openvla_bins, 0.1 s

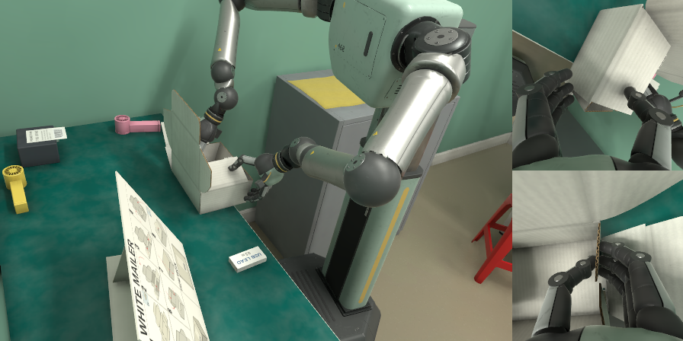R -227 -45 1367, -57 78 25, -46 -56 69, 0, tips 0 -8 144, 23 10 146, 0 8 146, -23 6 146. L -39 32 1237, -70 35 62, -56 -81 -18, 78, tips 0 51 145, 23 -45 147, 0 -45 147, -23 -45 147. Base. Camera 1622, 12 -81 -57

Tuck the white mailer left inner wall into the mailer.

128 128 128 128 128 128 0 128 128 128 128 128 128 128 128 128 128 128 128 126 128 130 127 129 126 138 128 124 128 128 129 128 128 130 128 128 129 128 128 128 128
